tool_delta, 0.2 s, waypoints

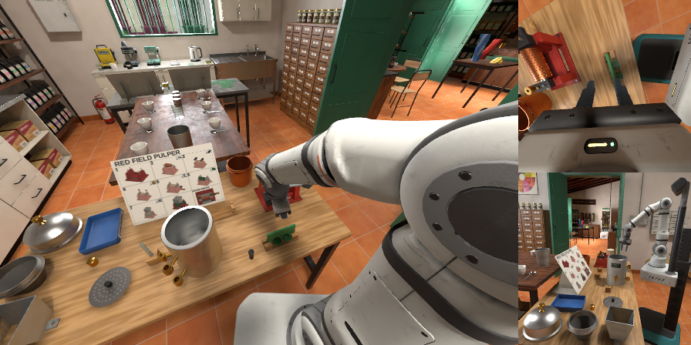R 82 505 375, 22 96 18, 13 15 -98, 36. Base. Camera 719, 0 66 75, 100 0 0

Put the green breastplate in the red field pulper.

R475516520492505474500 B500500500
